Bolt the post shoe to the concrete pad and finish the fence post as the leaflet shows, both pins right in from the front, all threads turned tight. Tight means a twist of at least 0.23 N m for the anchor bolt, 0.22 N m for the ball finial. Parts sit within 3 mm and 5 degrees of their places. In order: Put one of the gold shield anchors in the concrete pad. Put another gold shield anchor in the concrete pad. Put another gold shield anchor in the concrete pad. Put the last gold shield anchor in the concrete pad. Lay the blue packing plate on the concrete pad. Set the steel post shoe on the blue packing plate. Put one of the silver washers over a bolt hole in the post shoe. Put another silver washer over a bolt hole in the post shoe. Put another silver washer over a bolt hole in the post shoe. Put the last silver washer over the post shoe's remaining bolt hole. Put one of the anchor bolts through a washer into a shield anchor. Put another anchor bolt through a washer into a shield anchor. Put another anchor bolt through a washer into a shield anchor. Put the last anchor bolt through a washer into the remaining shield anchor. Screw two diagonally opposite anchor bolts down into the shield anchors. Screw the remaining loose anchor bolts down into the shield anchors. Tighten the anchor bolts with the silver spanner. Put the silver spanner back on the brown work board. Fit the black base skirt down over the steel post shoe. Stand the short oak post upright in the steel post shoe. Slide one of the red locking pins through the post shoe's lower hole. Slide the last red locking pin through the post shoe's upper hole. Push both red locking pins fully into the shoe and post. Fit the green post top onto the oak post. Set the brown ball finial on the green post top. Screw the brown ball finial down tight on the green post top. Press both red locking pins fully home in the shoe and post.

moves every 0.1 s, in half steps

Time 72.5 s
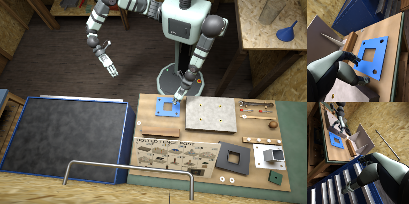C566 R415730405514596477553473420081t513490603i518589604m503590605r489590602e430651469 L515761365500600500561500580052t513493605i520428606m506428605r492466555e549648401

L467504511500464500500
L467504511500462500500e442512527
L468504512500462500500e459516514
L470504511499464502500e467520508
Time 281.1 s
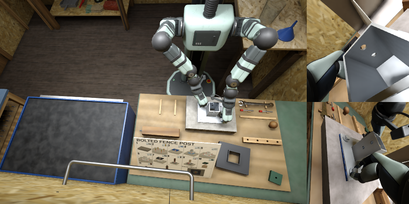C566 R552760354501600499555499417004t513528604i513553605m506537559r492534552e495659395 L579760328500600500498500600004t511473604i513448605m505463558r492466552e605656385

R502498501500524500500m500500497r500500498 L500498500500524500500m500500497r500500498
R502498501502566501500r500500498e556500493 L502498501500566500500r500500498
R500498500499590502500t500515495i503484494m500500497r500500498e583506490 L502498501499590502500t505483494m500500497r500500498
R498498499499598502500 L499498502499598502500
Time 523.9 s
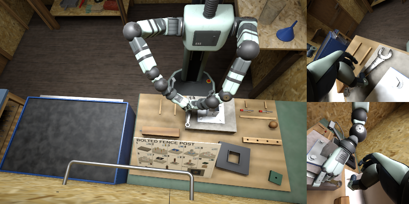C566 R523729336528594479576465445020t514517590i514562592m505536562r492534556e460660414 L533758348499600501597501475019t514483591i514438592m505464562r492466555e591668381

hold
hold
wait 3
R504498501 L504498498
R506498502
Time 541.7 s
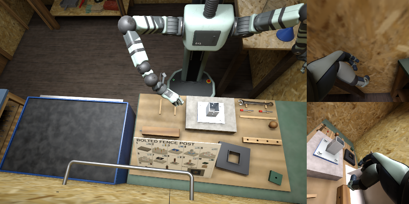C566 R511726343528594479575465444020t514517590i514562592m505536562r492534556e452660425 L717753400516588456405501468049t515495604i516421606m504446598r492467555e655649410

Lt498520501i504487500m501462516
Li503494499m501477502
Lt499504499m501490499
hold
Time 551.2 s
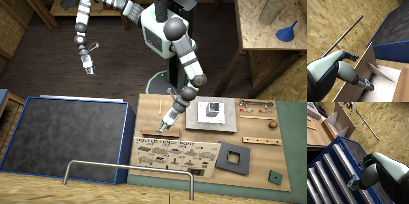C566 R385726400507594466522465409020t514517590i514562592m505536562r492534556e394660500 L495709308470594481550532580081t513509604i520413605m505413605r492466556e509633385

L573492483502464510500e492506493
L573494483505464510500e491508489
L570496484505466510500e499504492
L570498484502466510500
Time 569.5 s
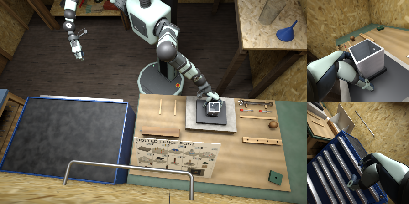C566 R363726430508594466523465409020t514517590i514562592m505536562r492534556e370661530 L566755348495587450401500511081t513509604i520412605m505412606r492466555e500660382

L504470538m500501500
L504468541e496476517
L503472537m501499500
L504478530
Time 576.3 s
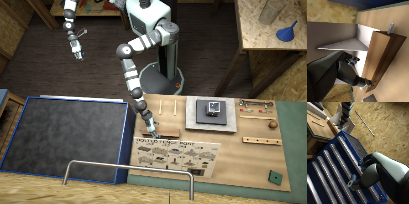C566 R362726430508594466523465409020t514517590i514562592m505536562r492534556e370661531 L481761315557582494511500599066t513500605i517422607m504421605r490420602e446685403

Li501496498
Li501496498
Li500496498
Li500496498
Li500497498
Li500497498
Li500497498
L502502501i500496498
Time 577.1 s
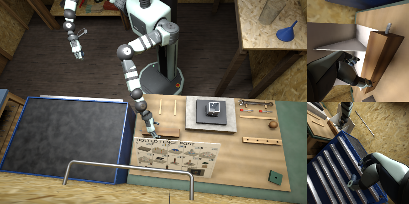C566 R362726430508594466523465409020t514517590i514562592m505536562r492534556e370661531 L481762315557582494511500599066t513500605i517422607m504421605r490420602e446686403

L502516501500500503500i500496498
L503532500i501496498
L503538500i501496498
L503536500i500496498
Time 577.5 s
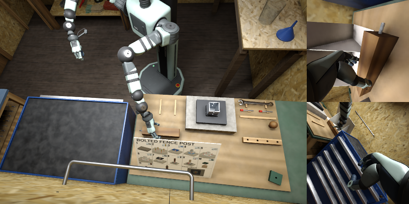C566 R362726430508594466523465409020t514517590i514562592m505536562r492534556e370661531 L481767315556582494511500599067t513500605i518422607m504421605r490420602e447689401

L503530500i500497498
L502526501i500497498
L502516501i500497498
Li500497498
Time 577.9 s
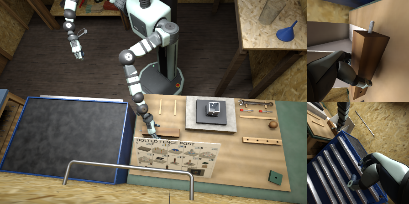C566 R362726430508594466523465409020t514517590i514562592m505536562r492534556e370661531 L481774314556582494511500599067t513500605i517422607m504421605r490420602e447693400

Li501496497
Lt500499500i501492498m500502500r500501500
Lt500495500i500492498m500505500r500505500
L502498501t500492500m500508500r500508500
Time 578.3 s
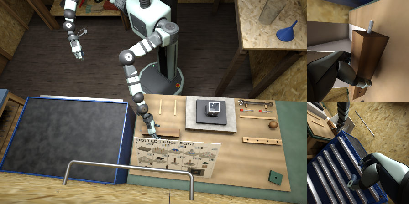C566 R363726430508594466523465409020t514517590i514562592m505536562r492534556e370661531 L481774315556583494511500599069t513500605i518415606m504422605r490421602e447693400

Lt500490500m500510500r500510500
Lt500489500m500511500r500510500
Lt500496500i500504501m500501500r500498500
Lt501483498i500513503m500503499r500496500
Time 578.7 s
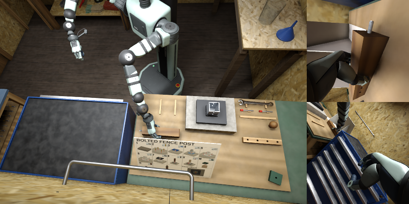C566 R362726430508594466523465409020t514517590i514562592m505536562r492534556e370661531 L481774315556582494511500599056t513491605i517414605m504431606r490431602e447693400

Lt502467492i500522503m500508498
Lt503460486i499525501m500513497r500503500
Li499518500m500515496r500505499
Lt504460484i500515498m500520495r500506499
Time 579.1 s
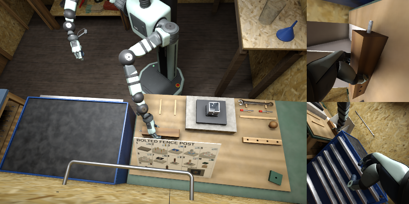C566 R362726430508594466523465409020t514517590i514562592m505536562r492534556e370661531 L481774315556583494511499599044t513486605i517429608m503430605r490429602e447693400

Li500514498r500506499
hold
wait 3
L501500498
hold
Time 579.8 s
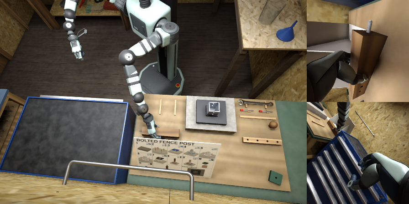C566 R363726430508594466523465409020t514517590i514562592m505536562r492534556e370661531 L481774315556583494511499599044t513486605i517429607m503430605r490430602e447693400

hold
hold
L503478500
L503456500
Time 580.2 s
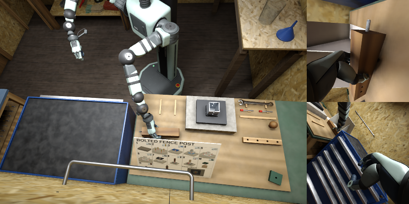C566 R362726430508594466523465409020t514517590i514562592m505536562r492534556e370661531 L481771314556583494511499599043t517485605i517429607m503430605r490430602e447692400

L504442501498500499500t500461484r500506500
L506436505503502497500
L513428506511506491500
L522424508517510486500t497461483e505464507
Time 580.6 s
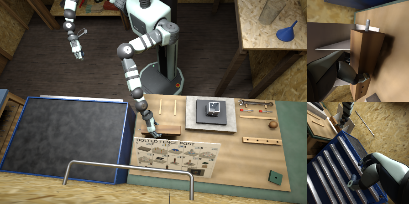C566 R363726430508594466523465409020t514517590i514562592m505536562r492534556e370661531 L483757315560580497514493599043t517485605i517429607m503430605r489431602e447683402

L529420509521512481500
L531414511525514480500
L533410510525516480500
L534410513525516480500
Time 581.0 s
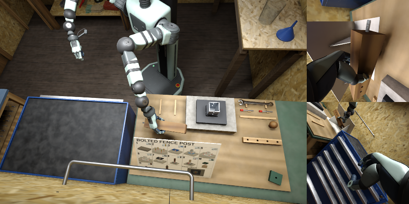C566 R363726430508594466523465409020t514517590i514562592m505536562r492534556e370661531 L490741317570571502522475594043t515485604i517429607m503430605r489430602e450673404

L534412513525514480500
L532412512525514480500t498461484i501515499m501520495r501506499
L534414513527514478500
L534414513527514478500
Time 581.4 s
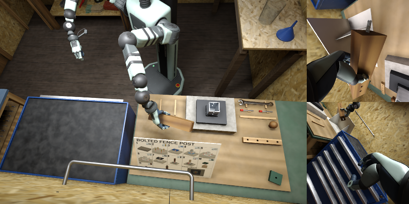C566 R363726430508594466523465409020t514517590i514562592m505536562r492534556e370661531 L498719320582556507526450583044t514485604i517429607m503430605r490430602e454665404

L534416513525514480500
L531426513524514481500
L532438515526516483500
L534452513527516484500
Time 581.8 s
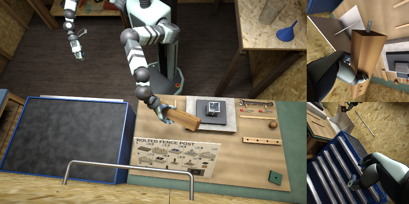C566 R363726430508594466523465409020t514517590i514562592m505536562r492534556e370661531 L506704322590543507527432568044t513485604i518429607m504430605r490429602e458660404

L534466513529516485500
L532478512530516486500
L532486512530516486500
L532492515529516488500
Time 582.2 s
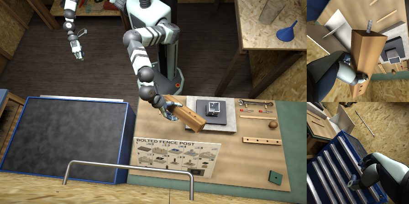C566 R363726430508594466523465409020t514517590i514562592m505536562r492534556e370661531 L513700324595531503526415547044t512485604i518429607m504429605r490429602e461660401

L531496516529516491500
L532498515530516489500
L532498515530516489500
L532498515531514492500
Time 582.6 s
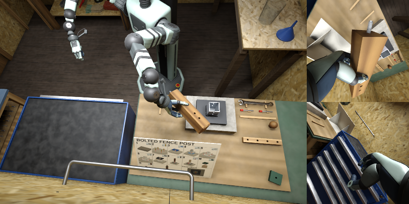C566 R363726430508594466523465409020t514517590i514562592m505536562r492534556e370661531 L520700327597524498524405522044t512485604i518429607m504429605r490429602e463661398

L532498515531514492500
L532498515532516493500
L529498515531516495500i500514499r500507500
L532498515531516495500
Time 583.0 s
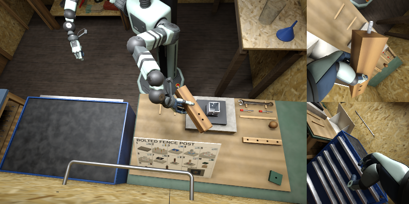C566 R363726430508594466523465409020t514517590i514562592m505536562r492534556e370661531 L527700329598520491520402496044t511485604i518429607m504429605r490428602e465663394

L532498515532516496500
L532496515532514496500
L532496515532514496500t504462485r500507500
L529496515531516498500
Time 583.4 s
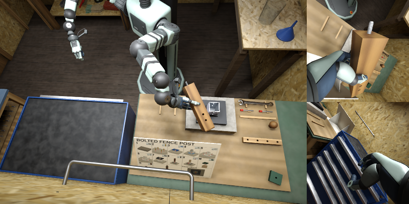C566 R363726430508594466523465409020t514517590i514562592m505536562r492534556e370661531 L533700331597520485515405472044t510485604i518429607m503429605r490428602e468665391

L529498515533516499500
L531498516534514500500
L531496513533512502500
L531494513531512503500
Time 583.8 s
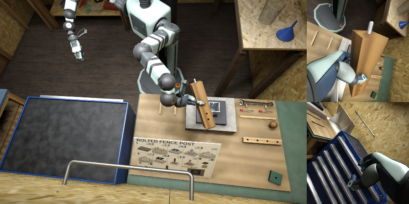C566 R363726430508594466523465409020t514517590i514562592m505536562r492534556e370661531 L540700333595525480510418444044t510485604i517429607m503429605r489428602e472666387

L532494515531514503500
L531496513534514503500t505462485
L528496514533512505500
L529494515533512505500
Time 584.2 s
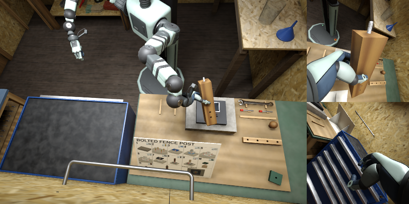C566 R363726430508594466523465409020t514517590i514562592m505536562r492534556e370661531 L547700335591534478506435424044t511485604i517429607m503429605r489428602e478667384

L531494513533510505500e526496491
L531496513533510508500e528494492
L528496514533512508500
L528494514534512506500
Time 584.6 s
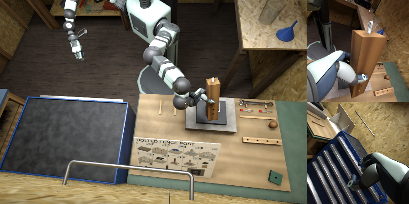C566 R363726430508594466523465409020t514517590i514562592m505536562r492534556e370661531 L553700337588543480502454411044t512485604i517429607m503429605r489428603e484667381

L529494515534510506500e523504491
L531496513533510508500e518506492
L528496514532510506500t505461485e516510490
L528496514532512506500e515514489
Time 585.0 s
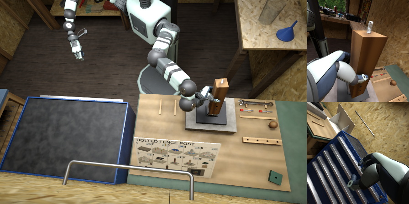C566 R363726430508594466523465409020t514517590i514562592m505536562r492534556e370661531 L560700339584552486495482402044t512485604i517429607m503429605r489428603e489668379

L526498512532512506500e516516487
L525506511530510505500e515520489
L516516509519506503500e498524490
L505524507e490522494
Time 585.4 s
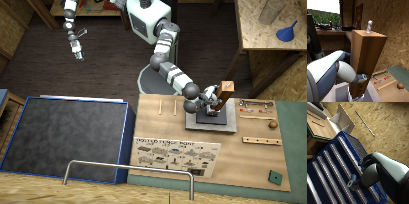C566 R363726430508594466523465409020t514517590i514562592m505536562r492534556e370660531 L565703341582557491489500401044t513485604i517429607m503429605r489429603e491673376

L498514506e491512498
L498502506500500500500e496504499
hold
hold
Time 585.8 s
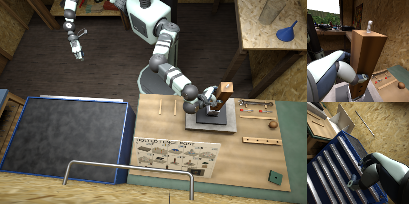C566 R363726430508594466523465409020t514517590i514562592m505536562r492534556e370661531 L564704341582557491489500401044t513485604i517429607m503429605r489429603e490675376

hold
hold
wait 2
L498496509
hold
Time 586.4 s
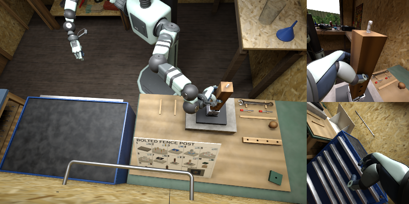C566 R363726430508594466523465409020t514517590i514562592m505536562r492534556e370661531 L564705341582557491489500401044t513485604i517429607m503429605r489429603e489675376

hold
hold
L497500503501502498500
L496504502501504498500
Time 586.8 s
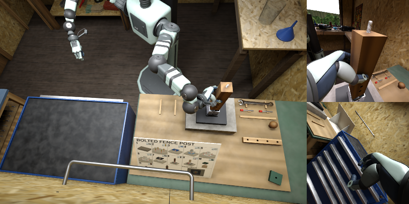C566 R363726430508594466523465409020t514517590i514562592m505536562r492534556e370661531 L564705341582557490488501401044t513485604i517429607m503429605r489429603e489676376

hold
L499498504
hold
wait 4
L500494503
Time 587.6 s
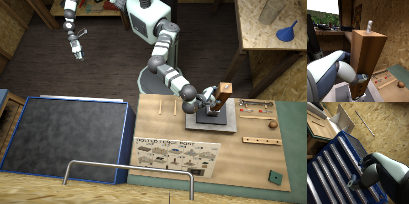C566 R363726430508594466523465409020t514517590i514562592m505536562r492534556e370661531 L564706341582557490487501401044t513485604i517429607m503429605r489429603e488677376

L502494501
L503496503498502499500
L502496504
hold
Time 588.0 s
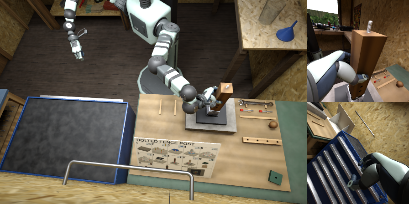C566 R363726430508594466523465409020t514517590i514562592m505536562r492534556e370661531 L564705340582556489486500401044t513486604i517429607m503429605r489429603e488678376

hold
hold
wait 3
L498498506503498500500
hold
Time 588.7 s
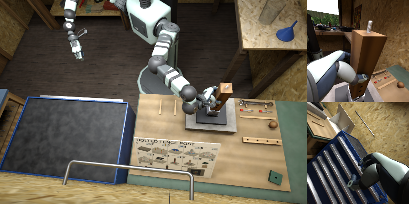C566 R363726430508594466523465409020t514517590i514562592m505536562r492534556e370661531 L564706341582556490487502401044t513486604i517429607m503429605r489429603e488677376

hold
hold
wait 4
L499498504497500500500
L500502503
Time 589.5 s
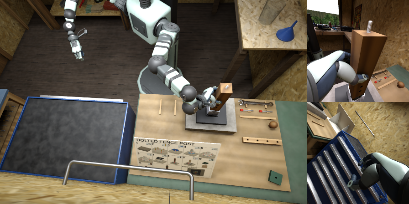C566 R363726430508594466523465409020t514517590i514562592m505536562r492534556e370661531 L564706340582556490487501401044t513486604i517429607m503429605r489429603e488677376

L500504503
L499504504
L499502504
hold
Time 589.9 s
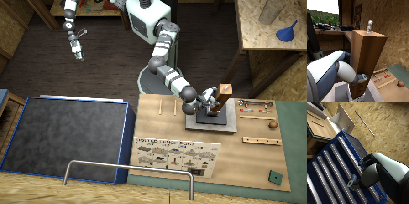C566 R363726430508594466523465409020t514517590i514562592m505536562r492534556e370661531 L564707340582556490487501401044t513485604i517429607m503429605r489429603e488678375

hold
hold
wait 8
L499510504
L499524504t502461485i499514499r501506499
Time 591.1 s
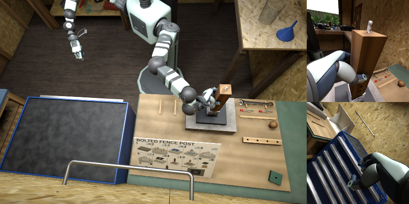C566 R363726430508594466523465409020t514517590i514562592m505536562r492534556e370661531 L564709340582556490487501401044t513486604i517429607m503429605r489429603e488679375

L499530504
L499532504
L499532504
L499530504
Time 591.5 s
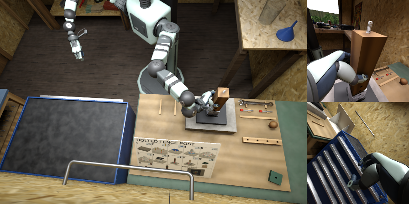C566 R363726430508594466523465409020t514517590i514562592m505536562r492534556e370661531 L564717340582556490487501401044t512486604i516429607m503429605r490429602e487684374

L500530506
L499532504
L499532504
L499530504
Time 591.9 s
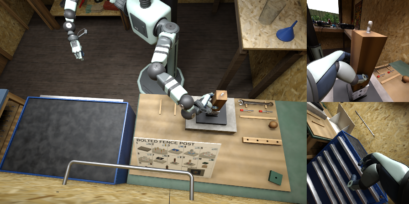C566 R363726430508594466523465409020t514517590i514562592m505536562r492534556e370661531 L564725340582556490487501401044t512486604i516429607m503429605r490429602e487688373

L499524504499502502500
L499516504
L499512504
L499510504500500500500t502469490i500510499m501516496r500505500
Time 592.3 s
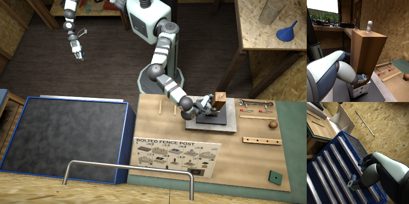C566 R363726430508594466523465409020t514517590i514562592m505536562r492534556e370661531 L564729340582556489486500401044t512486604i516429607m503429605r490429602e486692373

L499506504t500489498i500503500m500506499r500502500
Lt500501500i500499500m500499500r500499500
hold
L500498503i500499500m500499500r500499500
Lt500499500i500499500m500499500r500498500
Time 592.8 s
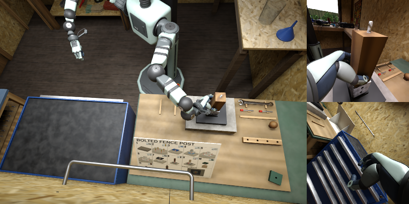C566 R363726430508594466523465409020t514517590i514562592m505536562r492534556e370661531 L564730340582556489486500401049t512488605i516427606m503427605r489428602e486692373

Lt500502500i500497501m500497500r500497500
Lt500506500i500490500m500493500r500494500
Lt500512499i501486497m500491500r500491500
Lt500511500i501486496
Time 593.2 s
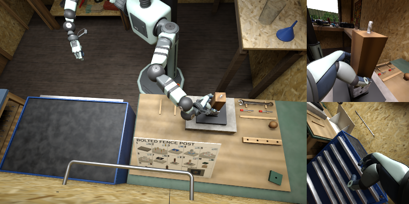C566 R363726430508594466523465409020t514517590i514562592m505536562r492534556e370661531 L564730340582556489486500401067t512497604i517415605m503420605r489420602e486692373

Li501492497m500498500r500497500
Lt500502500i501498500m500501500r500501500
Li500502501m500503500r500502500
Lr500502500
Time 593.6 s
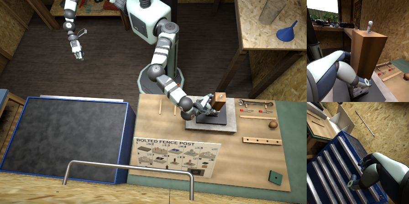C566 R363726430508594466523465409020t514517590i514562592m505536562r492534556e370661531 L564730340582556489486500401073t512501604i518410604m503420605r489419602e486692373

Li500503501
hold
Li500502501
Li500502501
Li500503501
Li500503500
